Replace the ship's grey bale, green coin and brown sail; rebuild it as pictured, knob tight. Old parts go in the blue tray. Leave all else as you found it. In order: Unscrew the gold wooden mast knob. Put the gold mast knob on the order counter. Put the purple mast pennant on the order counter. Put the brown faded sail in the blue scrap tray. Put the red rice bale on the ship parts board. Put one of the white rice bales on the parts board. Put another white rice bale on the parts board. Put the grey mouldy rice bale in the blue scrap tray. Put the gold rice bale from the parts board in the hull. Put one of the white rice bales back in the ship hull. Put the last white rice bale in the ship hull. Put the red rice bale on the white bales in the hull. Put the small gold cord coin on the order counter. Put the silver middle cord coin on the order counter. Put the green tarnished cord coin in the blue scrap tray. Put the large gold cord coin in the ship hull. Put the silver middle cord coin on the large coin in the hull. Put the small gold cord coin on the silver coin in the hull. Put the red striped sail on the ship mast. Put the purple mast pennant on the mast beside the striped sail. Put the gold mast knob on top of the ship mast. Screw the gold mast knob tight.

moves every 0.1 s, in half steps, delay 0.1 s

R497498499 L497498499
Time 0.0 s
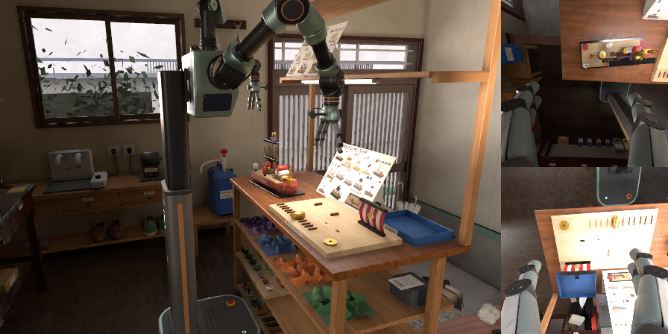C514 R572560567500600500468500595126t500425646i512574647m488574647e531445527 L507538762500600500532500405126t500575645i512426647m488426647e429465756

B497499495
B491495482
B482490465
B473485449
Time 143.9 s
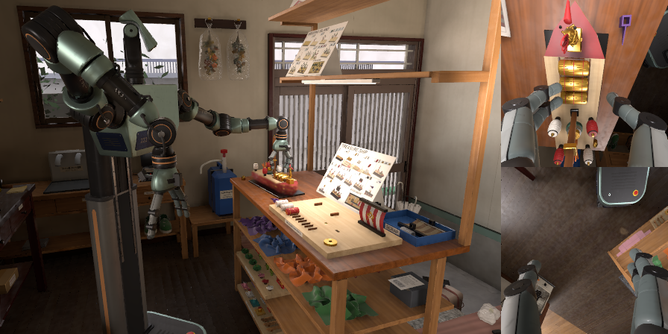C514 R445590463500600500536500593126t500425646i512574647m488574647e389475459 L535611706492600505410495458065t500542646i512459647m488459647e458551698

L432506411502504512500
L445516405501504508500
L456522401500504506500
L470528398
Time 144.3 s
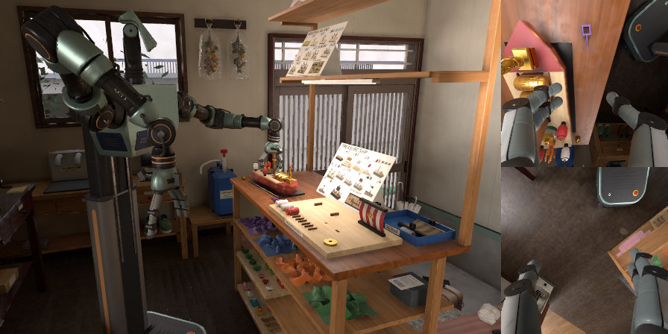C514 R445590463500600500536500593126t500425646i512574647m488574647e389475459 L522613687485599508409490460065t500542646i512459647m488459647e453550701

L484532396498502501500
L500532401497504499500
L512532399497504497500
L526530401496504493500
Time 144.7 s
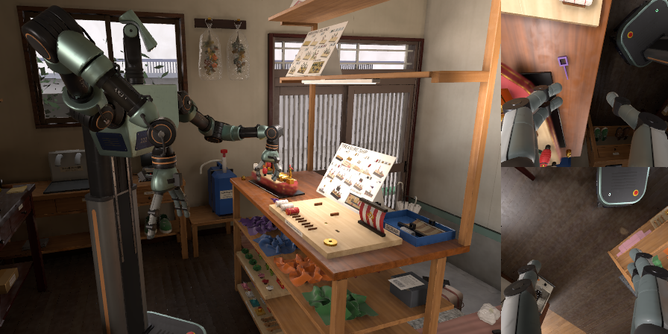C514 R445590463500600500536500593126t500425646i512574647m488574647e389475459 L520620666485599507408489463065t500542646i512459647m488459647e455572687

L538528405494504489500
L549524414494504487500
L553520425493504485500
L547514444493504485500
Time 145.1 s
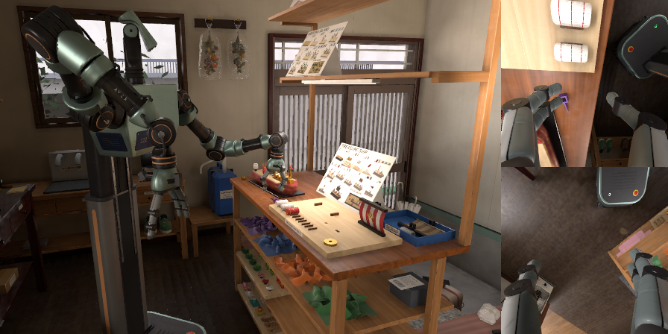C514 R445590463500600500536500593126t500425646i512574647m488574647e389475459 L529626646492600504406494465065t500542646i512459647m488459647e460584667

L536510463494504487500
L518504483497502491500
hold
L499498503499500498500
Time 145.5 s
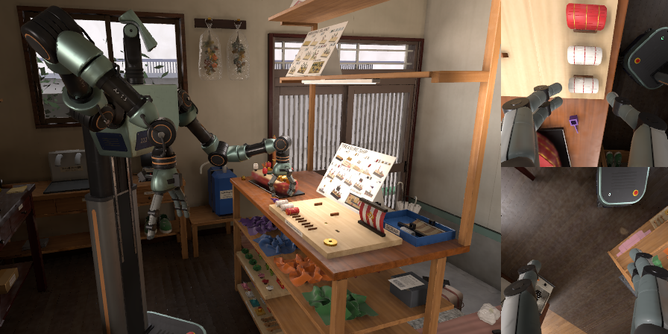C514 R445590463500600500536500593126t500425646i512574647m488574647e389475459 L536628639500600500405500467065t500542646i512459647m488459647e461585663

hold
L499502503
L499522503
L497542503500498500500
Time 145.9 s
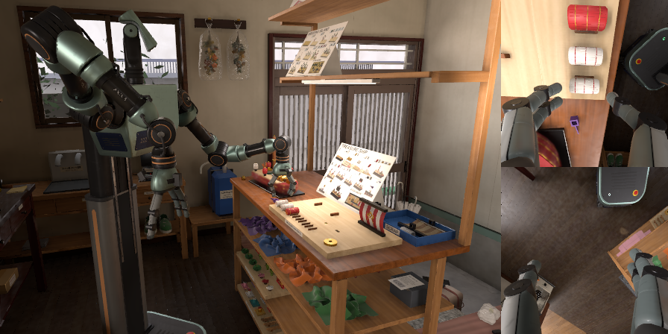C514 R445590463500600500536500593126t500425646i512574647m488574647e389475459 L536629639500600500405500468065t500542646i512459647m488459647e461586663

L496550501
L498548501
L498530501
hold
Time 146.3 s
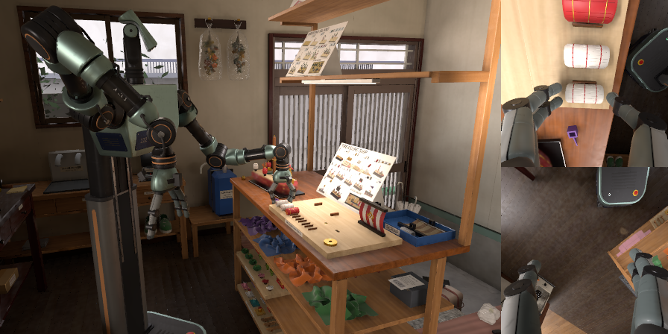C514 R445590463500600500536500593126t500425646i512574647m488574647e389475459 L536639640500600500406500467065t500542646i512459647m488459647e459588660

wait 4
L499498503
hold
hold
hold
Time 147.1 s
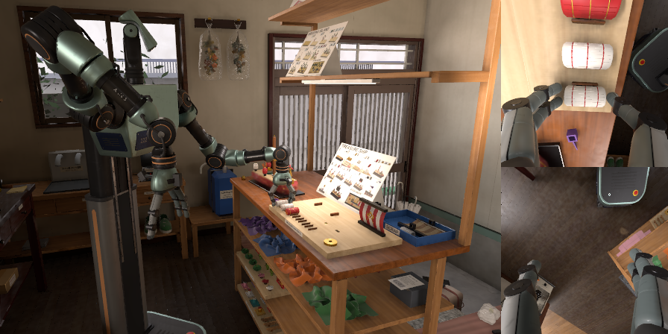C514 R445590463500600500536500593126t500425646i512574647m488574647e389475459 L536640640500600500406500467065t500542646i512459647m488459647e459588661

Lt500495500i500505500m500505500
hold
Lt500495500i500505500m500505500
Lt500495500i500505500m500505500
Lt500495500i500505500m500505500
Lt500495500i500505500m500505500
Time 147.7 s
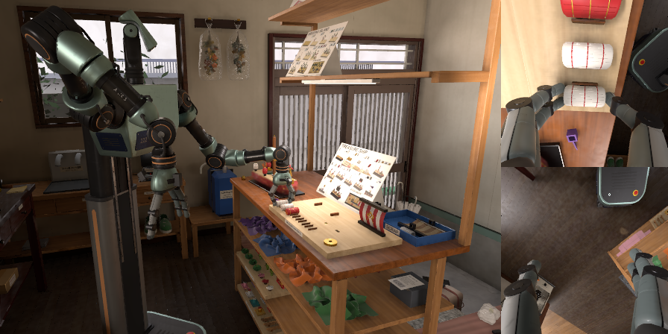C514 R445590463500600500536500593126t500425646i512574647m488574647e389475459 L536640640500600500406500467054t500536646i512465647m488465647e459588661

Lt500497499i500502499m500502499
Lt500493499i500505499m500505499
Lt500489497i500508498m500508498
Lt500488498
L498486501i500509499m500509499
L498468501
L494454513499498503500
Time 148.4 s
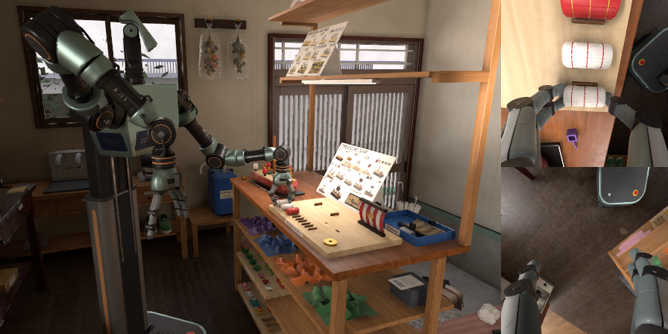C514 R445590463500600500536500593126t500425646i512574647m488574647e389475459 L536638640500600500406500467051t500534645i512466646m488466647e459587661

L486452532497498509500
L477452556494498515500
L471450575494496515500
L469448582496496512500
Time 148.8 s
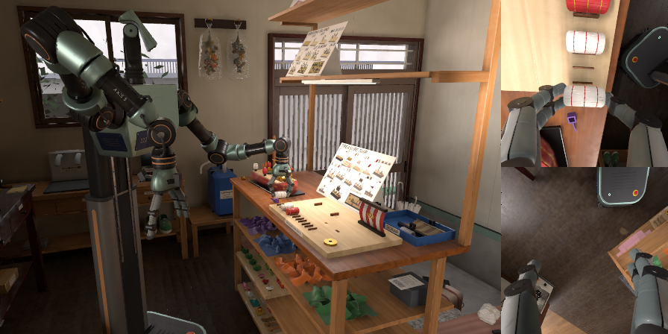C514 R445590463500600500536500593126t500425646i512574647m488574647e389475459 L533628648493600498406493465051t500534645i512466647m488466647e460580673

L471446588498498511500
L475452589497498509500
L479454596498496507500
L486458596499496504500
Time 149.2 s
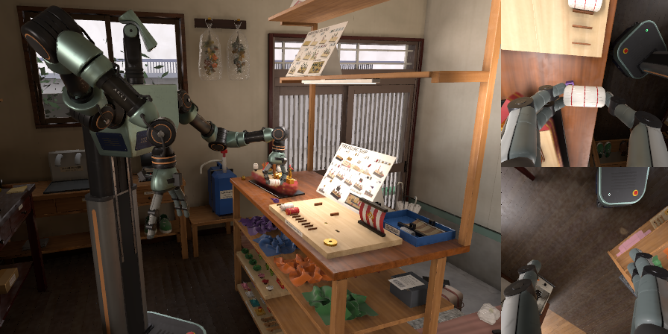C514 R445590463500600500536500593126t500425646i512574647m488574647e389475459 L527618667486599495408485464051t500534645i512466647m488466647e458564691

L492462596501496502500
L500466601500496500500
L509472601501496497500
L518480597502496493500
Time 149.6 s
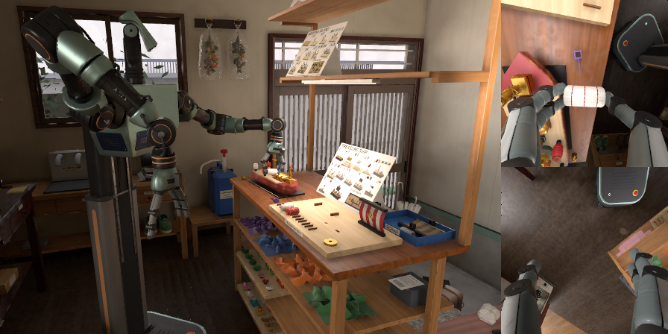C514 R445590463500600500536500593126t500425646i512574647m488574647e389475459 L527611687485599495409484461051t500534645i512466647m488466647e456550700

L528486596503498491500
L537492591504498488500
L542500587506496487500
L539506567506496487500
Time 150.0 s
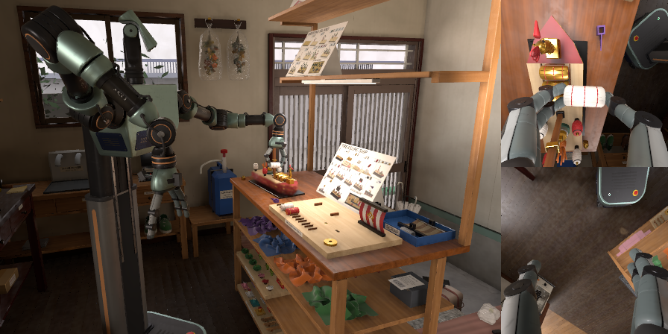C514 R445590463500600500536500593126t500425646i512574647m488574647e389475459 L534608707492600496409491459051t500534645i512466647m488466647e461550697

L533510548506498487500
L522508526505500490500
L508502512504500494500
hold
